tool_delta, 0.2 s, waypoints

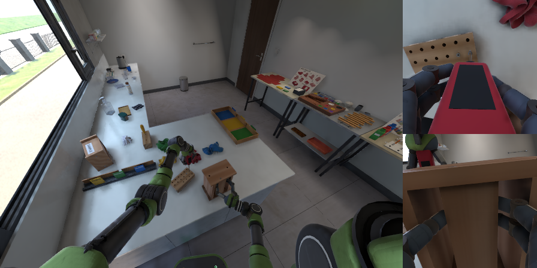R 131 824 411, -42 0 91, 91 0 42, 53, tips 0 -33 143, 12 37 147, -12 37 147. L -94 812 575, -2 100 -1, 85 2 52, 35, tips 0 27 144, 12 -26 146, -12 -24 146. Base. Head -6 43. Camera 1826, 0 69 73, 100 0 0

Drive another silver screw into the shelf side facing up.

R500500500500500500485t500537485i500468491m500468491 L498500467500500500485t500464483i500529489m500528489 B500500500
